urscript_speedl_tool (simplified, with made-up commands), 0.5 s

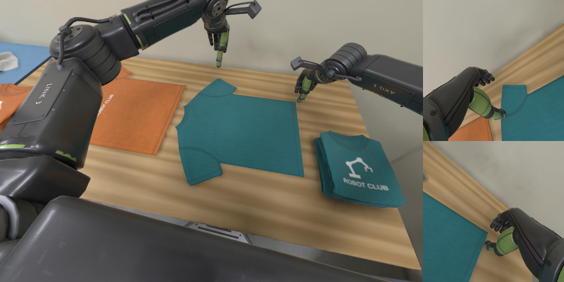R 331 431 490, 1 100 0, 18 0 98, 34, tips 15 23 124, 21 72 125, 4 71 126, -12 72 122, -27 74 109. L 34 330 577, 0 100 -1, -19 -1 -98, 80, tips 15 1 124, 21 -94 125, 4 -95 125, -12 -95 122, -28 -96 107. Base. Head 13 57. Camera 494, 0 84 55, 100 0 0

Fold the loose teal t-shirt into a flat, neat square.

right: speedl(in_tool([0.002, 0.000, 0.017, 0.00, 0.00, 0.00]), a=5)
right: rq_move(165)
right: set_thumb([0.000, 0.000, 0.000])
right: set_index([0.000, 0.000, 0.000])
right: set_middle([0.000, 0.000, 0.000])
right: set_ring([0.000, 0.000, 0.000])
right: set_little([0.000, 0.000, 0.000])
left: speedl(in_tool([0.000, -0.040, 0.065, 0.00, 0.00, 0.00]), a=5)
left: rq_move(146)
left: set_thumb([0.000, -0.034, 0.000])
left: set_index([0.000, 0.027, -0.001])
left: set_middle([0.000, 0.037, 0.000])
left: set_ring([0.000, 0.037, 0.000])
left: set_little([0.002, 0.038, 0.004])
set_base([0.000, 0.000, 0.000])
set_head([0.00, 0.00])
